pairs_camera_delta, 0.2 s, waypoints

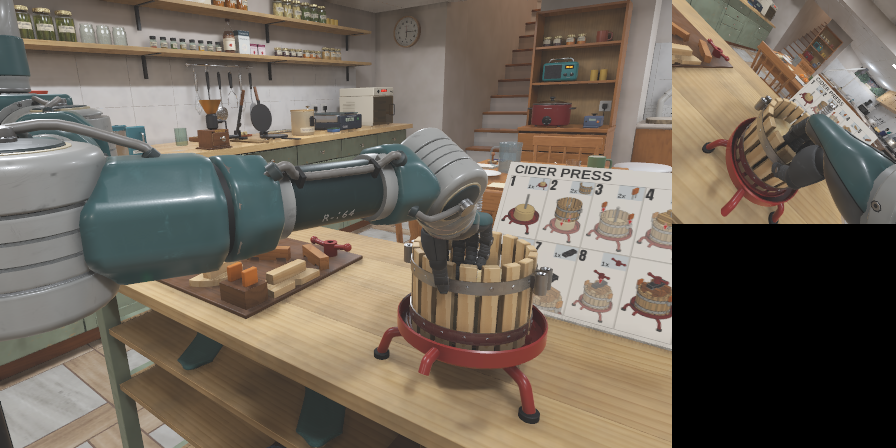R 148 71 592, 16 86 48, 37 -50 78, 15, tips 16 31 124, 21 63 126, 3 59 126, -12 60 121, -27 66 109. Base. Camera 414, -3 -96 -28

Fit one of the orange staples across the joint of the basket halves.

position x=+0 y=+0 z=+0 grip=+16 thumb thumb_x=-1 thumb_y=-8 thumb_z=+0 index index_x=+0 index_y=+6 index_z=+0 middle middle_x=+0 middle_y=+11 middle_z=+0 ring ring_x=+0 ring_y=+10 ring_z=+0 little little_x=+0 little_y=+7 little_z=+0 | base forward=+0 left=+0 turn_left=+0.0
